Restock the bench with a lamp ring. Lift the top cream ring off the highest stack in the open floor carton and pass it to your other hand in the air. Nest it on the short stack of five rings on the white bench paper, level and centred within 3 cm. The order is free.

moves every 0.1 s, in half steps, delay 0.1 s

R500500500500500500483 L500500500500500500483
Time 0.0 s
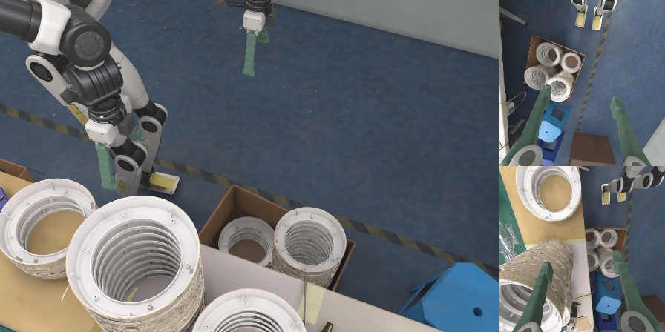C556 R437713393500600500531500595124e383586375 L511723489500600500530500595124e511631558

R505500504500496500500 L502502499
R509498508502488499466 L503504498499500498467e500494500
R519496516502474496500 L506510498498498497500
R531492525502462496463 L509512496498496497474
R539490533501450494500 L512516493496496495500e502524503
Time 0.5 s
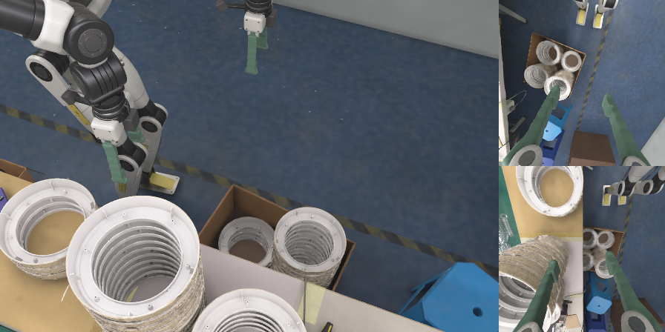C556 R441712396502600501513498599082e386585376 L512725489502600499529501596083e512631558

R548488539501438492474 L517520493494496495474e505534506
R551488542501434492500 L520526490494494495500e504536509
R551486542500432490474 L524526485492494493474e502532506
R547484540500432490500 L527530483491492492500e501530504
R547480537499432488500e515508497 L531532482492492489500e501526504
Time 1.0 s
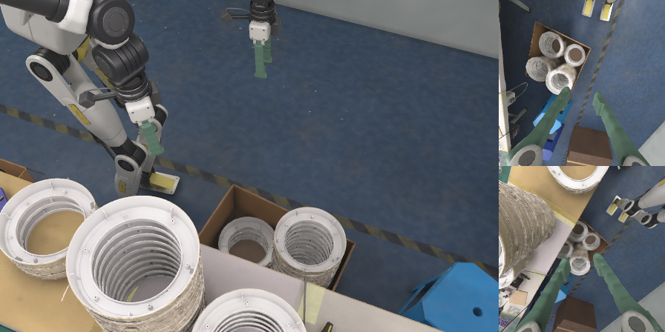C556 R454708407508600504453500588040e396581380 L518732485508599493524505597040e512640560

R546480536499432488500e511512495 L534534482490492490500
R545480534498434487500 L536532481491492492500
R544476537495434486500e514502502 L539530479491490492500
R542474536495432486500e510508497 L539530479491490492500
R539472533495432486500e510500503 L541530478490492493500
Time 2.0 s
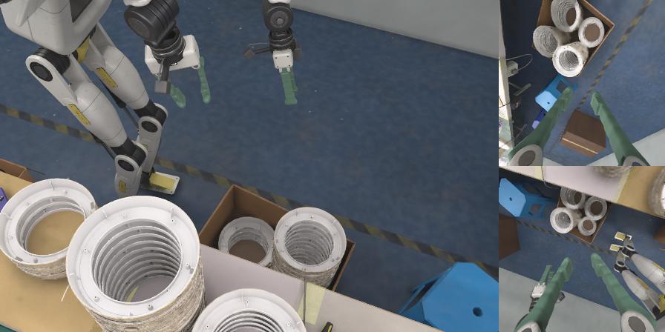C556 R477693425522597513405524480040e402581382 L539748474523595481509518598040e510653557

R533460528487434482500 L542524476491492494500e488542491
R530458527487434482500e500500500 L542522476491492494500e486536488
R529456526487436482500e498504497 L542520476491492494500e485534486
R530456520486436481500e496492505 L542520476494492495500e484526482
R528456521484436482500 L538520477494492495500
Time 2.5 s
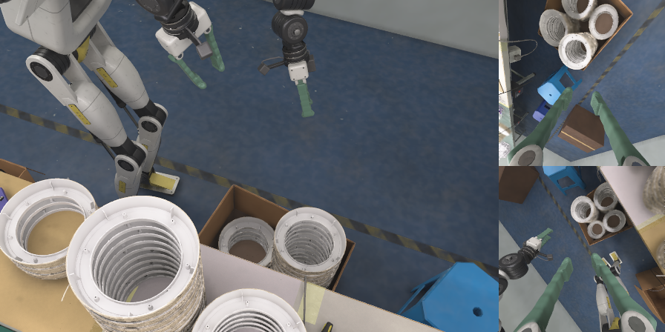C556 R485681432529594516440531427040e403579384 L551754467528593476503524597040e505662552

R527450523484436482500 L536514481492494496500
R525446521483436480500 L533510484493494498500
R523448521482436479500e490496500 L527512485496494498500
R519452516483442480500e494506492 L521510485498496497500
R515458511485452483500e493500498 L519508489498498497500
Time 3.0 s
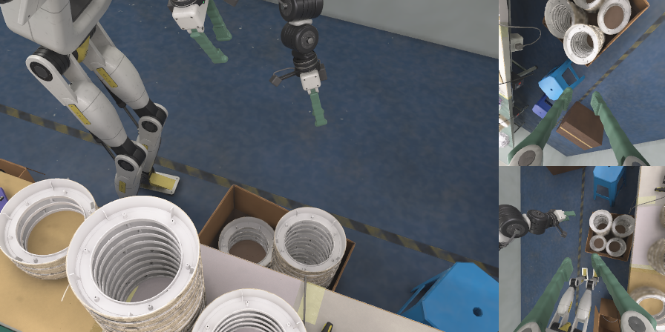C556 R492667438535591520497523403040e401576386 L559758463532591474498528596040e500664545

R513466508489464488500 L515506489496498498500
R509476508491474492500 L509506496
R505486506495486494500 L506500498
hold
L502500499
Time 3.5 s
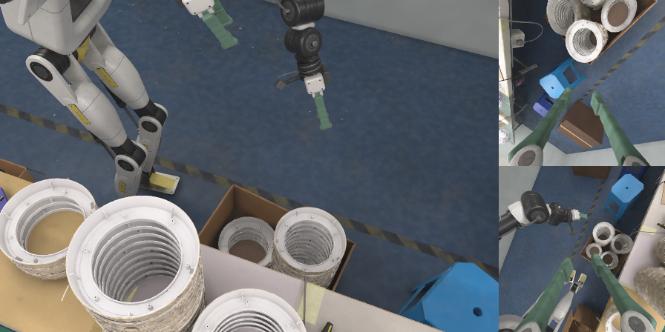C556 R494662440538590521519515403040e399574387 L561758462533590472497530595040e499664542

hold
hold
R501502502 L498504501
R501510502501498502500e504504502 L498512501e506516508
R500518500e504510502 L497522500e512530513
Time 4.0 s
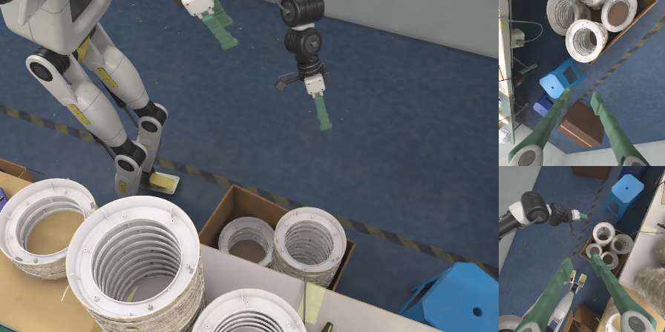C556 R494663440537590522519516403040e400575387 L561759461533590472497530595040e499666543

R502524499e503518500 L497530500e519542519
R502528499e502524499 L500530500500500500500e523546521
R500534500e503532498 L498536501e524554519
R500538500500502500500e503536498 L500538500e523560518
R500544500e504538499 L499542498500500500500e519564516
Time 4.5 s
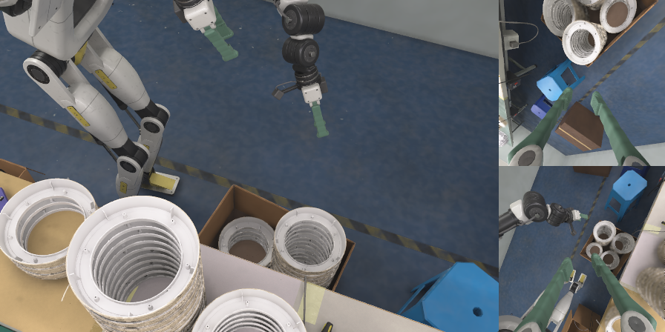C556 R494672439537590522519516403040e401582386 L560770462532591473497530595040e504679547

R500548500e506542498 L502546499e515568514
R500548500e505544496 L502548499e512566513
R500540500e502542496 L502540499e514560512
R500536500e500540497 L503536500e513556511
R498538501e502540499 L500538500e510556510
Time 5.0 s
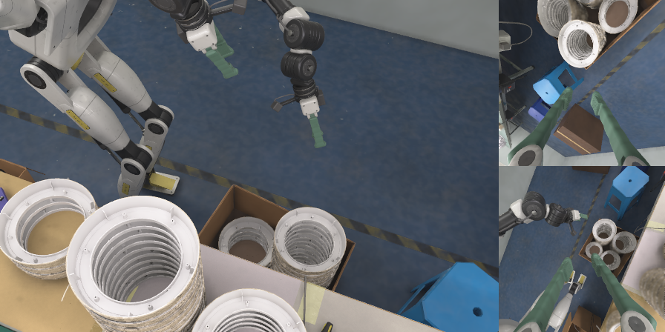C556 R494684439537590522518516403040e401594385 L561782462532591473497530595040e508696551

R500540500e502540499 L500540500e509556508
R500540500e502540499 L500540500e508556507
R500540500e502540499 L500540500e505554506
R500538500e502538499 L502536499e505552506
R500538500e502538499 L502538499e504552505
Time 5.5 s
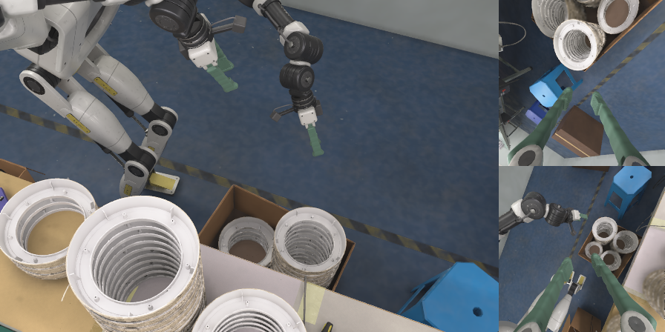C556 R494695439537590522518516403040e402604385 L561793462532591473497530595040e509711552

R500538500e500538497 L502538499e504550505
R500538500e500538497 L500538500e504550505
R500540500e502538499 L501540502e502552506
R500542500e503538498 L500540500e501552504
R500540500e502538499 L500538500e502550503
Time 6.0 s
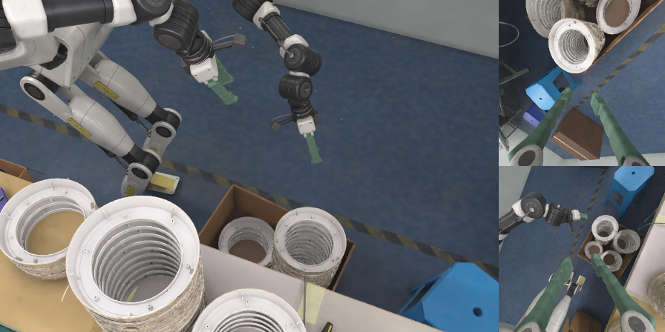C556 R494706439537590522518516403040e402615384 L561803462532591473497530595040e510725553

R499542498e502538499 L502542499e502552503
R499542498e503540498 L502542499e502552503
R500540500e502540496 L499540498e502552503
R500542500e503540498 L500542500e501554504
R500542500e503540498 L500544500e501554504
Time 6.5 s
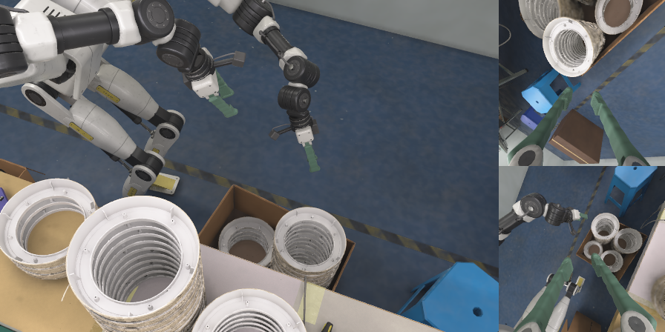C556 R494718439537590522518516403040e403626384 L561815462532591473497530595040e510739554

R500544500e503540498 L500544500e501554504
R500542500e503540498 L500542500e501554504
R500540500e503540498 L500540500e502552503
R502540499e503540498 L500542500e502554503
R502544499e505540496 L500544500e501556504
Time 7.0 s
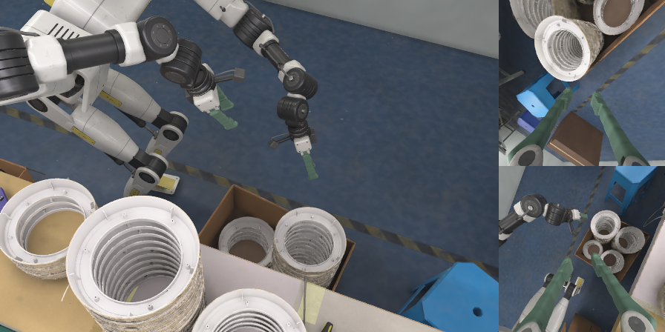C556 R494729439537590522518516403040e403637383 L561826462532591473497530595040e511754555

R500542500e503540498 L500542500e501556504
R501540502e503540498 L502540499e502556503
R501540502e502542496 L500540500e502558503
R500544500e502544496 L500544500e500560503
R500542500e502542496 L502542499e501560502
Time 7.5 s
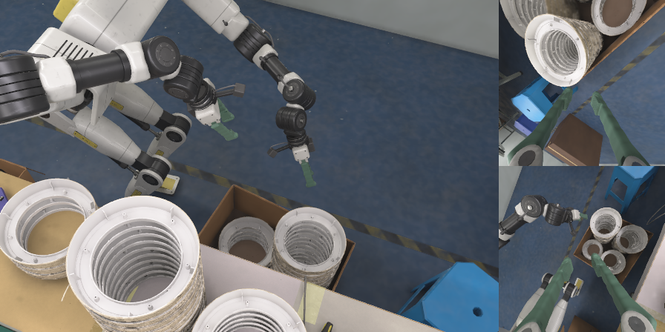C556 R494741439537590522518516403040e404648382 L561838462532591473497530595040e511770555

R500540500e502542496 L502542499e501560502
R500540500e500542497 L500540500e500562503
R500540500e500544497 L500540500e500562503
R500540500e502544496 L500540500e498564501
R500538500e500544497 L500540500e497564500
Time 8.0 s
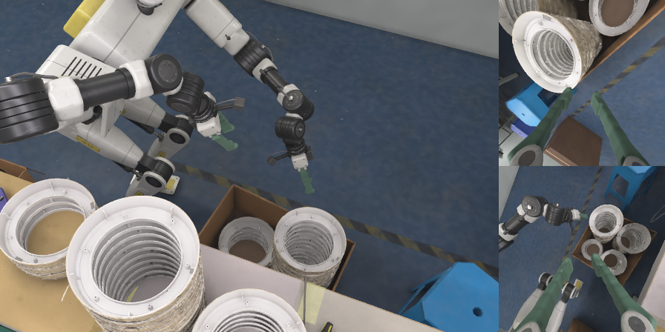C556 R494752439537590522518516403040e405660381 L561849462532591473497530595040e511786555

R500538500e498544497 L500538500e496566498
R498536501e496544498 L502534499e495566496
R500532500e494544499 L502530499499500498500e494566495
R500524500499500498500e494536499 L500524497e491558494
R497518500e496522501 L500518500e488542494
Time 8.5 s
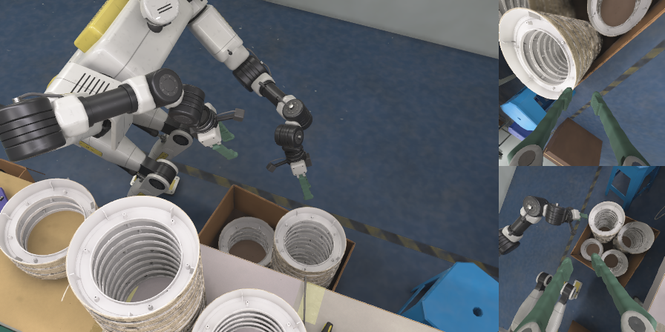C556 R494761439537590522518516403040e403671381 L561857461532590472498530595040e509804554

R497510500e497510502 L500508500e486528495
Re501504502 Le488518497
hold
hold
hold
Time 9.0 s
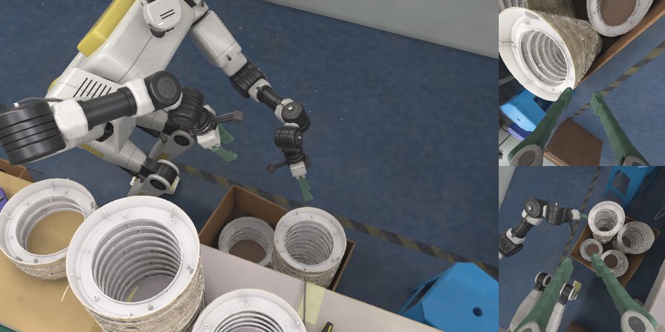C556 R494762439538590522519515403040e403673381 L561858461533590472498530595040e507808553

L500502493500498500490
L499504481
R500502500 L494506465
L492510456
L493528463500498500500
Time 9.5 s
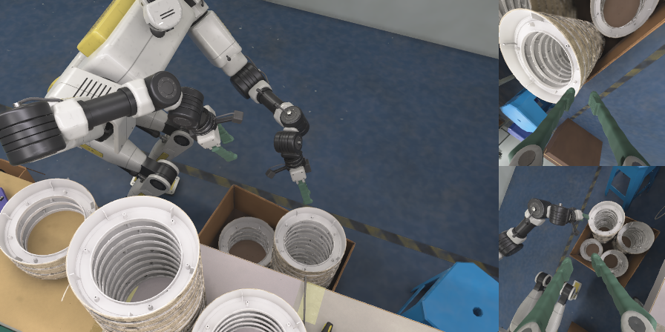C556 R494762439538590522519515403040e403673381 L560860455533590473497530595030e508805549

L496546478
L498548491
L500538497
L500528500
L498520501499500498470
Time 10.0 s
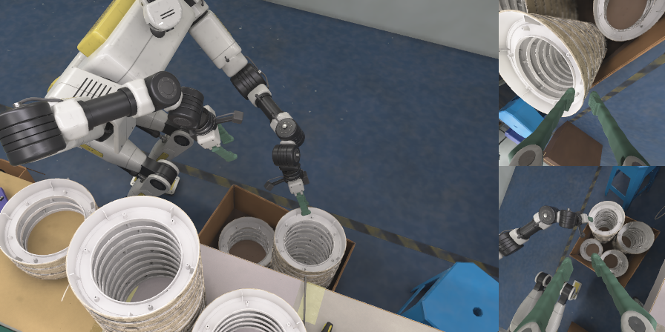C556 R494762439538590522519515403040e403673381 L560870451533590473496530595030e508804548

L498512501
L500506500
hold
hold
hold
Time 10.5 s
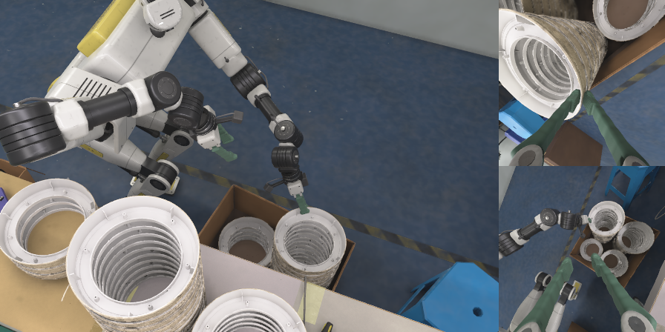C556 R494762439538590522519515403040e403673381 L560871452534590473496530595003e508805549

hold
Le509488498
Le520478497
Le525474497
Le525472497
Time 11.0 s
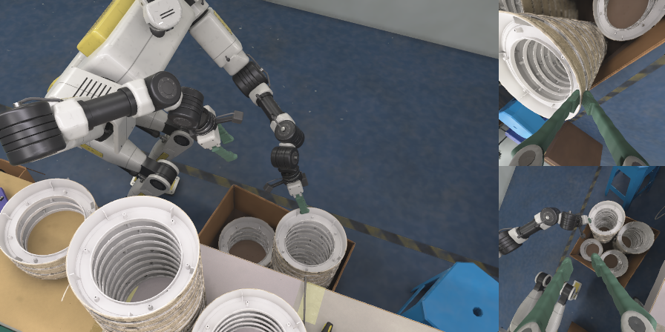C556 R494762439538590522519515403040e403673381 L560872451534590473496530595002e511801549

Le524470495
Le524470495
Le522470493
Le521468495
Le520466493
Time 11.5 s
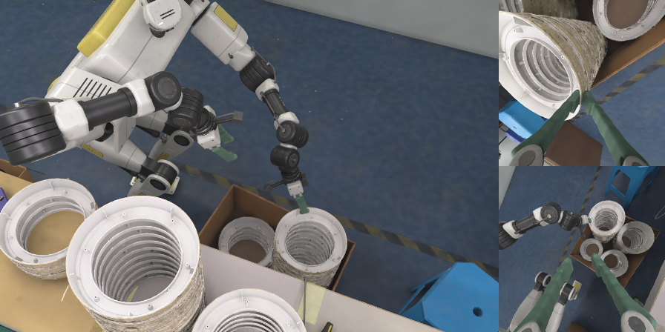C556 R494762439538590522519515403040e403673381 L560872451534590473496530595002e517793547

Le518468491
Le518468491
Le516468491
Le516466491
R501500502500496500500 L499494498
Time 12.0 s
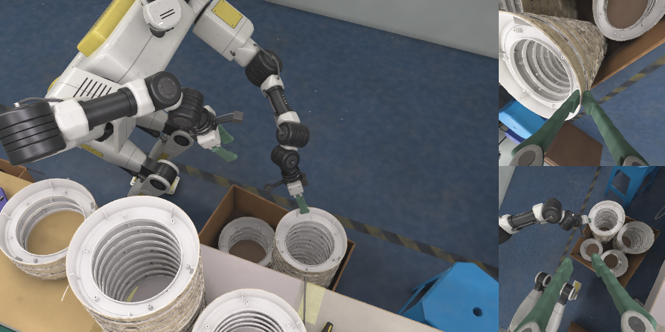C556 R494762439538590522519515403040e403673381 L560872451534590473496530595002e522784545

R503500500497492500500 L500486500500502503500
R504500502495488496500 L500474500
R506502505492482496500 L500460500
R508504507490476493500 L498442501499502498500
R512506509487470492500 L498426504500506500500
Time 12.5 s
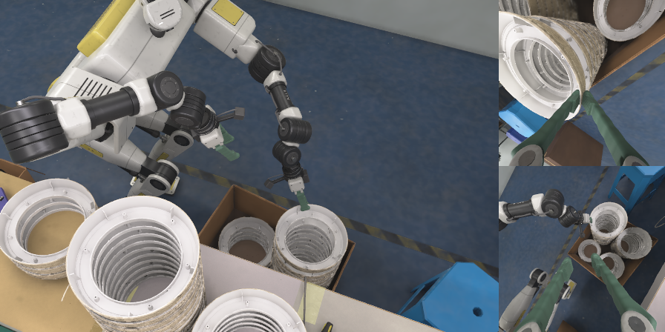C556 R495762441538590522536507407040e405672382 L560861452533590472498530595002e524780546

R512508509487466492500 L498414507500508500500
R512506509487466492500 L495404511500512500500e527458517
R510506507487466492500e523510491 L492400513500518500500e528452521
R512506509486466491500e526512488 L491396514500522500500e527452523
R513506508486466491500e522504499 L491398514500524503500e528448524
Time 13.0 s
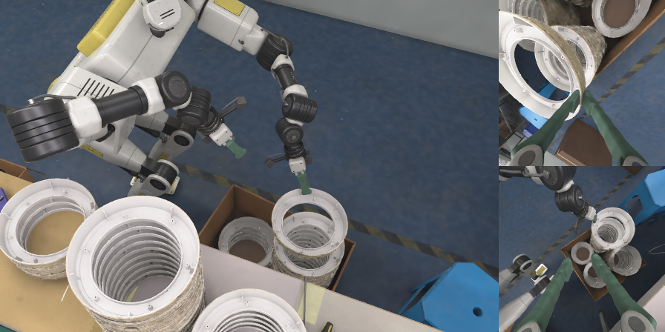C556 R498764443537590522561494421040e411672381 L558837455529590468511530595002e531769551

R512506509486466491500e518498507 L490400517500526503500e533426528
R512506509487466492500e522506499 L489398518500530500500e535402534
R512506509487466492500e527514490 L487398517500530500500e529390536
R510506507486466491500e524510495 L485398513500530503500e520386535
R512506509486466491500e518500504 L485398511500532503500e512382533
